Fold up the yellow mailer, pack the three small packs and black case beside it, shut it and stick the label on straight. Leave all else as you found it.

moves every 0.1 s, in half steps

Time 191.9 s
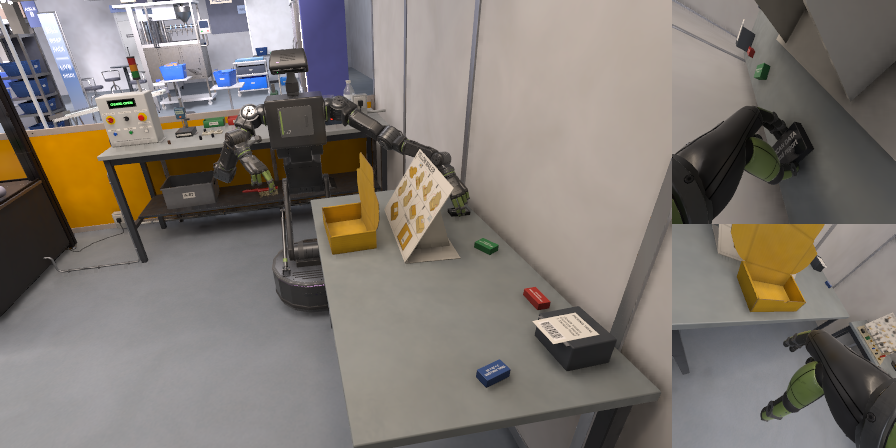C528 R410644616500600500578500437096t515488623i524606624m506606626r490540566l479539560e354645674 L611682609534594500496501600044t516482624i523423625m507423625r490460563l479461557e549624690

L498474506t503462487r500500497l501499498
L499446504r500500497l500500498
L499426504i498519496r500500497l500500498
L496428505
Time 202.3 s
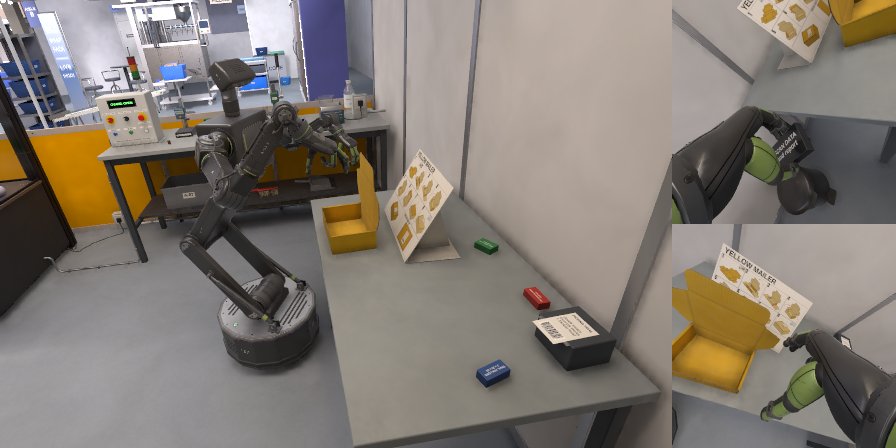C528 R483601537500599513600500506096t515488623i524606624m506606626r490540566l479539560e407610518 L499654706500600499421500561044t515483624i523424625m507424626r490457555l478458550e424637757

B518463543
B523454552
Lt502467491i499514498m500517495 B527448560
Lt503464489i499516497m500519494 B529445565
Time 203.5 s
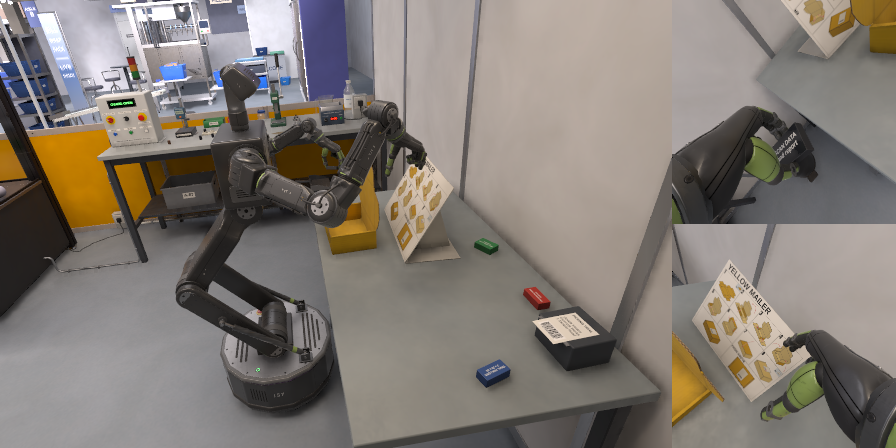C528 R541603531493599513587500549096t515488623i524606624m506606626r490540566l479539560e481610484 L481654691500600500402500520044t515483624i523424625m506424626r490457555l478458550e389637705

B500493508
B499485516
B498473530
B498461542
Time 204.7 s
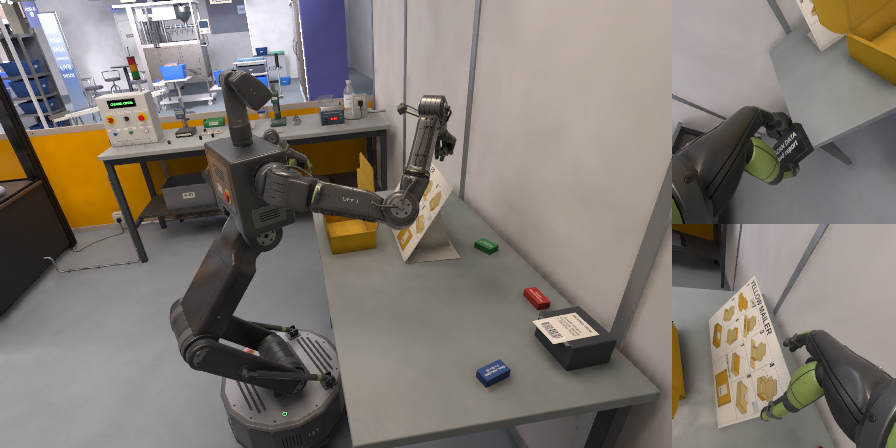C528 R564602540489599509559500580096t515488623i524606624m506606626r490540566l479539560e529610473 L444654661500600500402500479044t515483624i523424625m506424626r490457555l478458550e355637637

B499464540
B499476528
B499488514
Lt503471493m500516495
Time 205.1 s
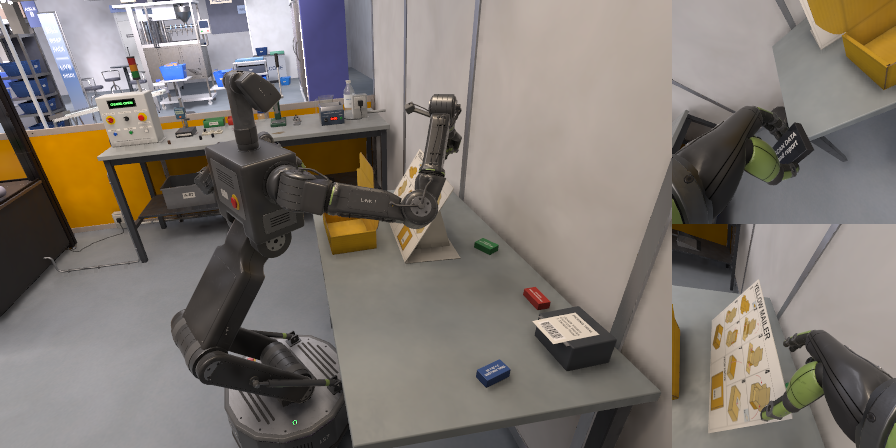C528 R568603544488599508552500585096t515488623i524606624m506606626r490540566l479539560e540610474 L438654653500600500405500470044t515483624i523424625m506424626r490457555l478458550e351637621

hold
hold
hold
hold
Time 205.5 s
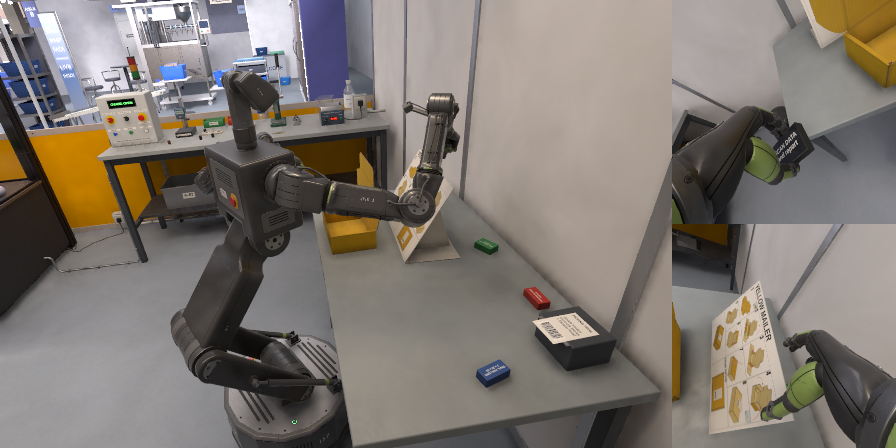C528 R568602544488599507552500585096t515488623i524606624m506606626r490540566l479539560e540610473 L438654654500600500405500470044t516483625i524424625m507424626r490457555l478458550e352637622

hold
hold
hold
hold
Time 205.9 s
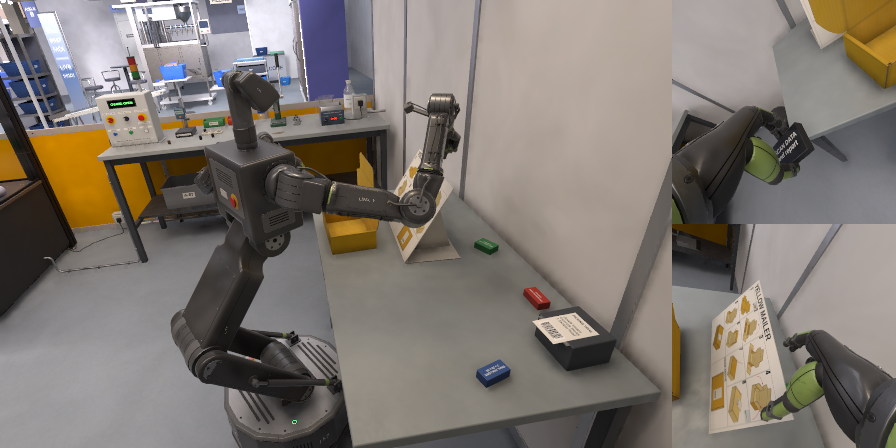C528 R568602544488599507552500585096t515488623i524606624m506606626r490540566l479539560e540610473 L438654654500600500405500470044t516483625i524424625m507424626r490457555l478458550e352637622

hold
hold
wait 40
R539510493503510503500t500514502i500487502m500492500
R580524487503522505500t500518502i500483502m500489500
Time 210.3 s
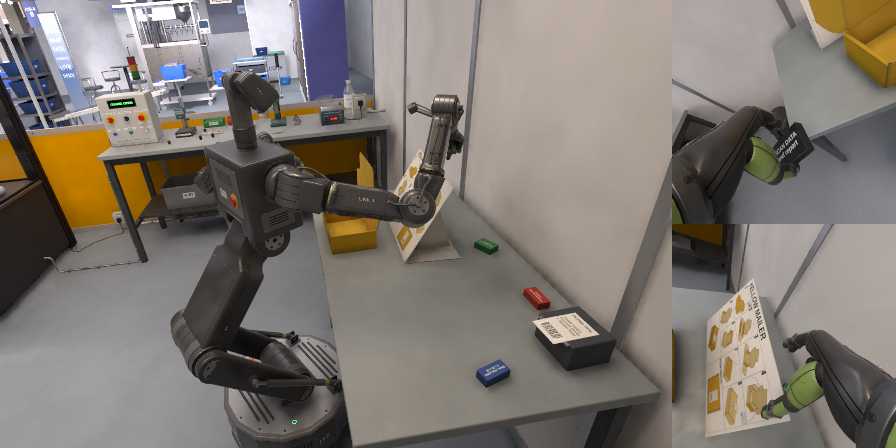C528 R573604544487599509556500583091t515494624i524599625m506602626r490540566l479539560e540610473 L438654654500600500405500470044t516483625i524424626m507424626r490457555l478458550e352637622

R598530484505526507500i500485501m500489500
R598526484506526505500t500504500i500497500m500488500
R598522484506526505500t499503500i500497500m500495500
R594522486506526505500m500495500
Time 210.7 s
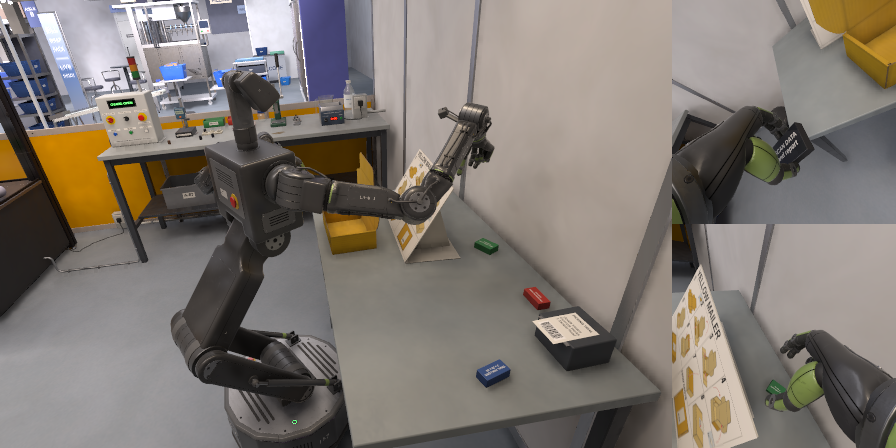C528 R595610541484597516571500570070t515505625i524589626m506590626r490540566l479539560e540609475 L438654654500600500405500470044t516483625i524424625m507424626r490457555l478458550e352637622

R577544488505522504500t500504500i499500500m500500499
R557570490503518503500t501513499i499496500m500495499r500500498l500500498
R538590492503512500500t500503500i500499500m500498500r500500499l500499500
R523594493501508498500t500511500i500493500m500492500r500500498l500500498
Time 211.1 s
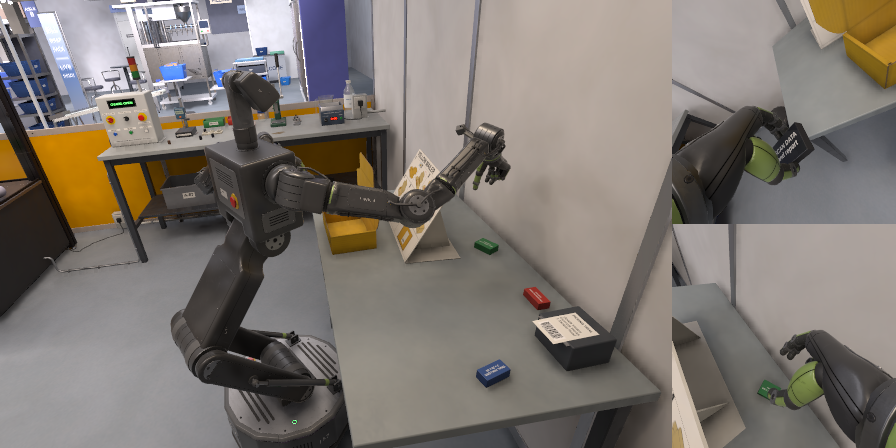C528 R606626540483596520578500562059t515513624i523586626m506587625r490540565l478539559e540612477 L438654654500600500405500470044t516483625i524424626m507424626r490457555l478458550e352637622

R518596494501506498500t500493500i501501500m500501501r500500501l500500501
R515598497
R514600496500504500500
R514598496500506500500t500496500
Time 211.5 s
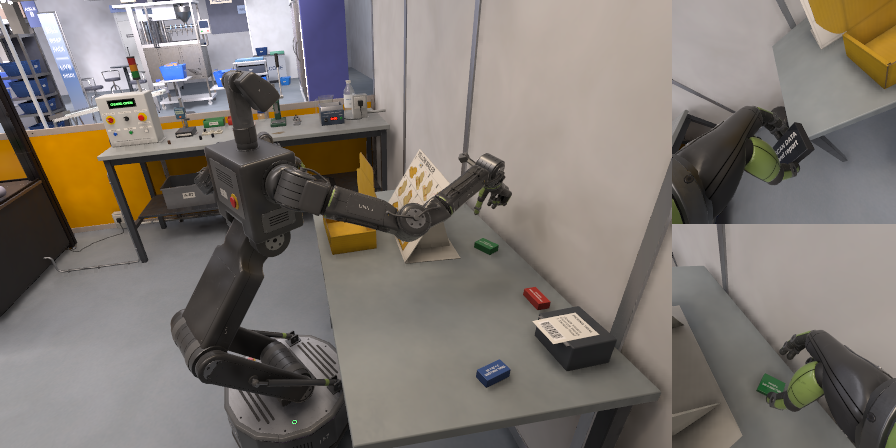C528 R610647539484596521581501559065t515507624i524587626m506587626r490540566l478539559e537621476 L438654654500600500405500470044t516483625i524424625m507424626r490457555l478458550e352637622

R515596497503504500500l501500500
R513590497503504500500
R508556496
R501518498
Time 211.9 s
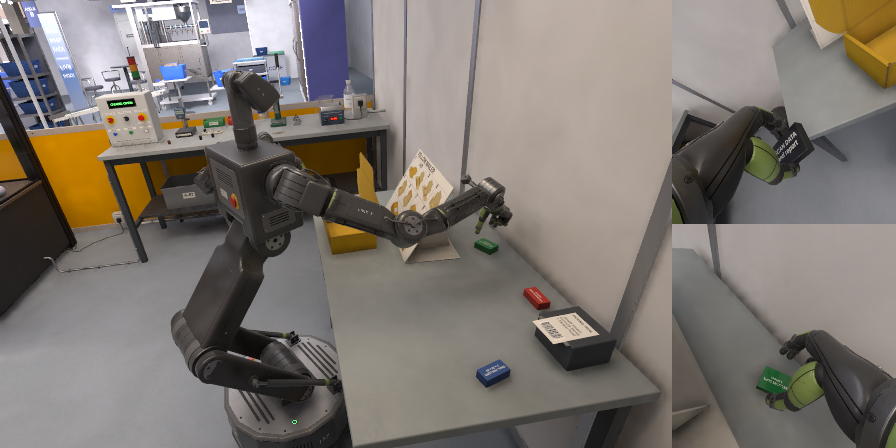C528 R612663539484596523582500557066t515506625i524587626m506587626r490540566l479539559e535627478 L438654654500600500405500470044t516483625i524424625m507424626r490457555l478458550e352637622

hold
hold
hold
hold
R505526497
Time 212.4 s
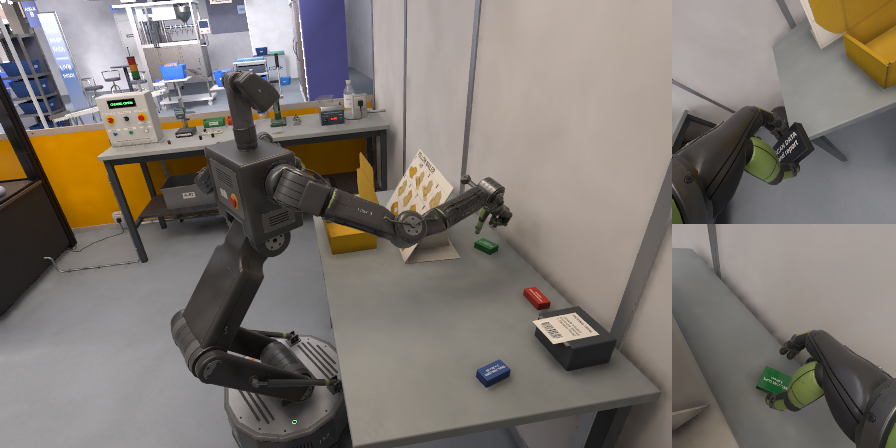C528 R612663539484596523582500557066t515506625i524587626m506587626r490540566l479539559e535628478 L438654654500600500405500470044t516483625i524424626m507424626r490457555l478458550e352637622

R509554495
R507560495
R503552497
R500546497
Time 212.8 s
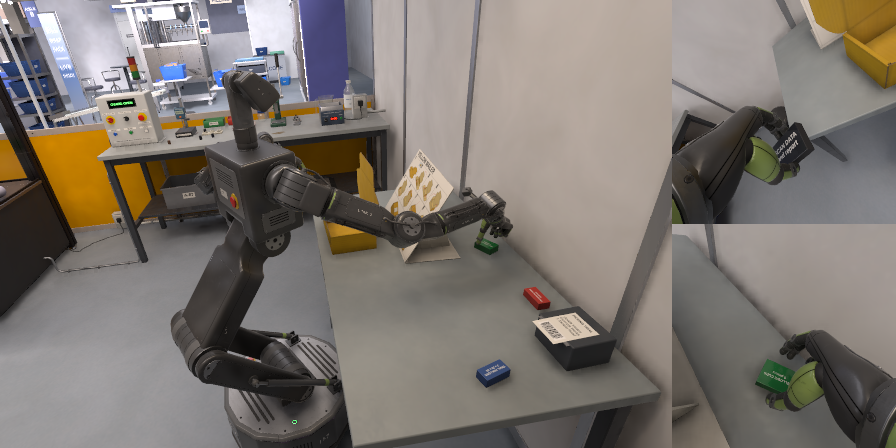C528 R614674539484596523582500557066t515506625i524587626m506587626r490540566l479539559e534630481 L438654654500600500405500470044t516483625i524424625m507424626r490457555l478458550e352637622

R497540497
R498524499
hold
hold
